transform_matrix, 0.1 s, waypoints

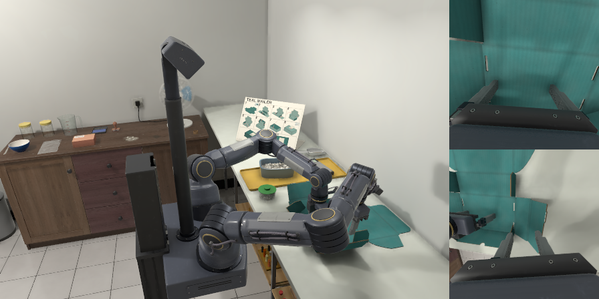R 518 -185 156, -2 14 -99, 13 -98 -14, 46. L 518 21 15, 0 0 -100, -2 -100 0, 109. Base. Camera -96 -1046 935, 19 88 -43, 97 -23 -4
right matrix: 0.991 0.134 -0.018 0.518 0.135 -0.981 0.140 -0.185 0.001 -0.141 -0.990 0.156; gripper: 0.046
left matrix: 1.000 -0.019 0.004 0.518 -0.019 -1.000 0.000 0.021 0.004 0.000 -1.000 0.015; gripper: 0.109
base: 0.000 0.000 0.000

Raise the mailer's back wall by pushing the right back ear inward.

right matrix: 0.911 0.408 -0.058 0.538 0.413 -0.902 0.129 -0.172 0.000 -0.142 -0.990 0.152; gripper: 0.110
left matrix: 1.000 -0.024 -0.002 0.516 -0.024 -1.000 0.002 0.022 -0.002 -0.002 -1.000 0.003; gripper: 0.110
